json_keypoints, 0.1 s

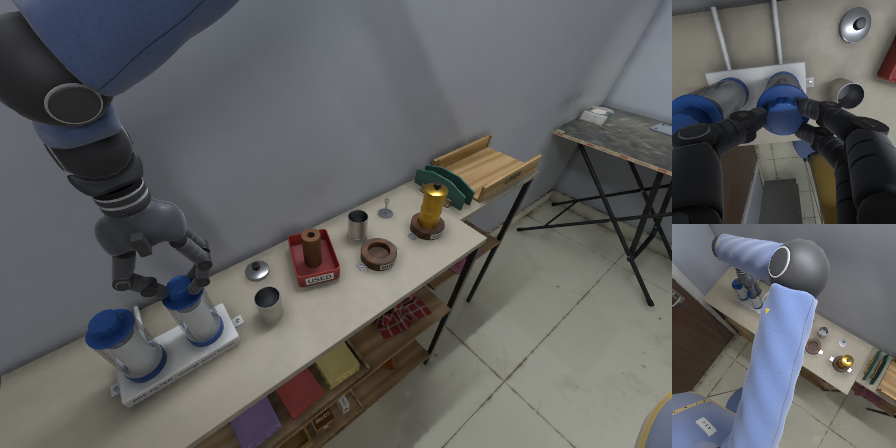R 754 190 194, -1 0 -100, -30 -95 1, 30, tips 0 -29 175, 15 24 177, -15 23 177. Base. Camera 332 200 620, 55 -50 -68, -68 -73 -1
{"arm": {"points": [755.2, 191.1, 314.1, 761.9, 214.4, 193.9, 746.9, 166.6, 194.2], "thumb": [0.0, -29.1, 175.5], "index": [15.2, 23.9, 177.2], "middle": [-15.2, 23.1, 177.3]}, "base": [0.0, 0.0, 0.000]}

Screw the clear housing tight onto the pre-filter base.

{"arm": {"points": [755.0, 191.1, 313.8, 765.9, 204.0, 193.7, 742.1, 177.9, 193.9], "thumb": [0.0, -0.2, 163.5], "index": [15.2, 1.3, 168.2], "middle": [-15.2, -0.5, 167.4]}}
